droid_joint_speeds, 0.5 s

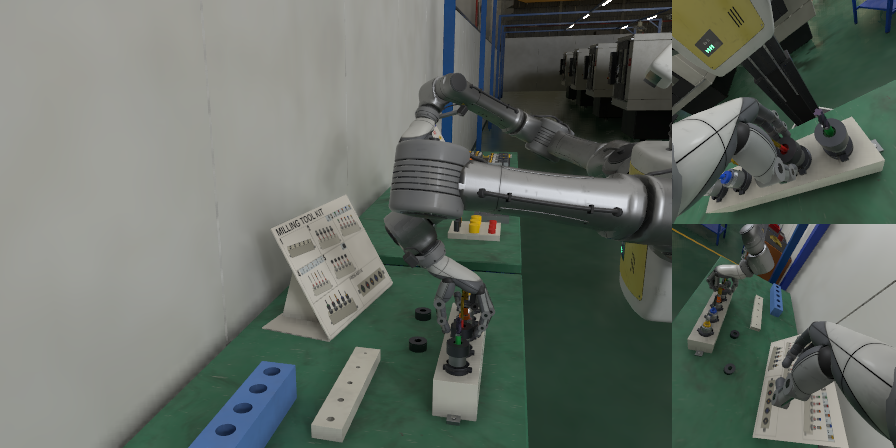R joints 56 82 -24 101 117 -85 -29, 587 -388 355, 0 0 -100, 40 92 0, 8, tips 17 34 123, 18 68 124, 7 47 80, -11 43 71. L joints 94 44 -92 117 132 -69 -93, 427 57 129, 0 1 -100, 98 19 1, 42, tips 14 -22 134, 26 -80 135, 6 -80 135, -11 -44 70. Torso joints 760. Base. Camera 341 1155 627, 29 -92 -25, -96 -29 -2

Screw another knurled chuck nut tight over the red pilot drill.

[-0.01, -0.01, 0.00, -0.01, 0.00, 0.00, -0.01, 0.92, 0.000, 0.000, 0.000, 0.000, 0.000, 0.000, 0.000, 0.000, 0.000, 0.000, 0.000, 0.000, 0.03, 0.21, -0.14, 0.20, -0.10, 0.59, 0.67, 0.79, 0.002, -0.023, -0.003, 0.000, 0.012, 0.000, 0.000, 0.011, -0.002, 0.000, 0.000, 0.000, 0.002, 0.000, 0.000, 0.000]
